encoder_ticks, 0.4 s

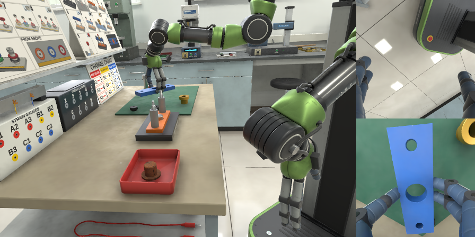R joints 39 7 91 -30 -71 -130, 417 -563 874, 0 1 -100, -6 100 1, 44, tips 0 -30 144, 12 31 146, -12 31 146. L joints -13 27 32 16 -114 25, 418 115 741, -30 7 -95, -94 -19 28, 126, tips 0 75 145, 12 -74 147, -12 -74 147. Torso joints 716. Base. Camera 884 341 1114, -50 -79 -36, -83 55 -5
2497,2128,3082,1711,1240,574,44,0,-30,144,12,31,146,-12,31,146,1902,2361,2408,2230,756,2332,126,0,75,145,12,-74,147,-12,-74,147,716,0,0,2048

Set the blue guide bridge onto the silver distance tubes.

2383,2073,3257,1757,1157,466,29,0,-4,135,12,9,140,-12,9,140,1901,2361,2408,2230,756,2332,126,0,75,145,12,-74,147,-12,-74,147,716,0,0,2048
